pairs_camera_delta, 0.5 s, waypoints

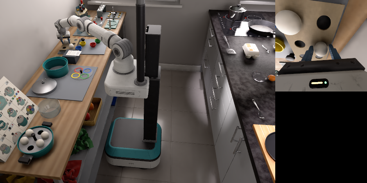R -676 -468 2152, -4 49 87, -99 10 -10, 52. Base. Camera 1106, -1 -75 -66

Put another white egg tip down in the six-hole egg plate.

rotation rx=+0.2 ry=+0.2 rz=-0.3 grip=-13 | base forward=+1 left=+0 turn_left=+0.0
